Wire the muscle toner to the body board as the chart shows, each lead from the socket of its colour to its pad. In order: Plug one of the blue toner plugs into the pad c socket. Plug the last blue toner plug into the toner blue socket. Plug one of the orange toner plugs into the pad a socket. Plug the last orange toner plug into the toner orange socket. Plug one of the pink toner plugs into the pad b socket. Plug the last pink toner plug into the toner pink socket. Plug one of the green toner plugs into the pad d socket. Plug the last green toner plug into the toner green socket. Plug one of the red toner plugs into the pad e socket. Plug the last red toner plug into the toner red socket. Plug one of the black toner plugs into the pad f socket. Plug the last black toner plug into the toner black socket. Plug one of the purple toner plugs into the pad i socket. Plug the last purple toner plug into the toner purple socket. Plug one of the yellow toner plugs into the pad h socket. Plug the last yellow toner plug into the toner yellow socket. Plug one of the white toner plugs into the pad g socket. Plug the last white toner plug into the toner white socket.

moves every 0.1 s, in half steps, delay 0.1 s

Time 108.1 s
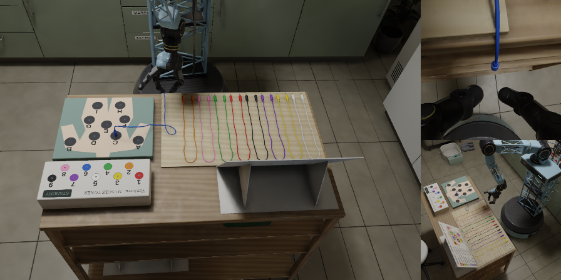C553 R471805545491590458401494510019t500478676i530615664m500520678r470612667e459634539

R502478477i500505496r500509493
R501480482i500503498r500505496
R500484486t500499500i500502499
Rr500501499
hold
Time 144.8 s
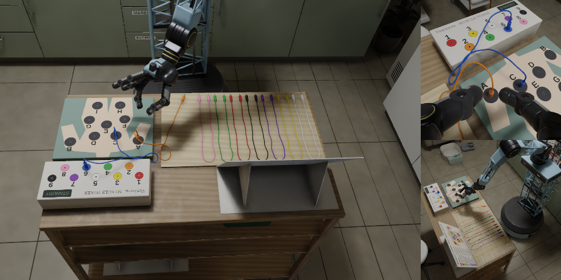C553 R459749470457567440417496556020t500477676i530625657m500521678r470625657e517599554

hold
hold
Rt500496501m500503501
Rt500480506m500520505
Rt500460507m500544506
Rt500442502m500560500
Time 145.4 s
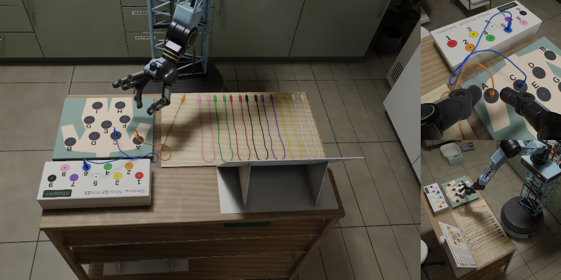C553 R459749470457567440417496556039t500469679i530625657m500531681r470625657e518599554

Rt500445495m500547496
Rm500531493
R498500500t500481494
Rt500492497m500507498
hold
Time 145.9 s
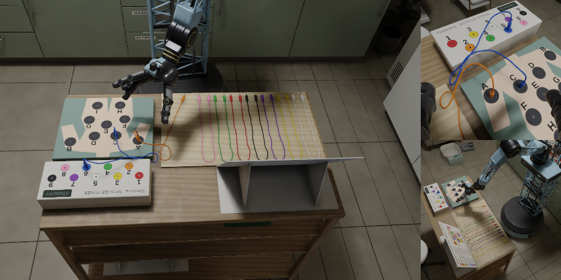C553 R459749470457567440417496556152t500410677i530625657m500589678r470625657e517599554

R505500503t500502499m500496500
R511500506502498500500t500506499m500492500
R522498509504496497500t500509499m500489500
R533498513506496497500t500510499m500490499
R544500519511492494500t500510500m500490500
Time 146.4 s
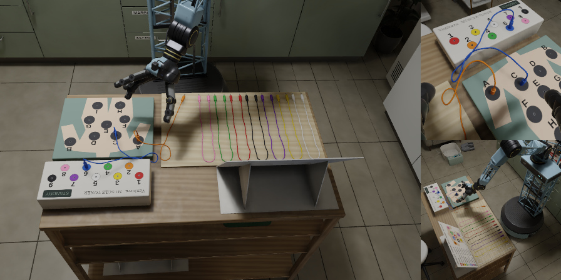C553 R462749471458568440416496554144t500414676i530625657m500582678r470625657e518598555

R555498525519484491500t500508500m500490500
R564496530522482488500t500507500m500489500
R574496532522482486500t500506500m500488500
R585498535520482487500t500507500m500488500
R583498537518484489500t500507500m500489500
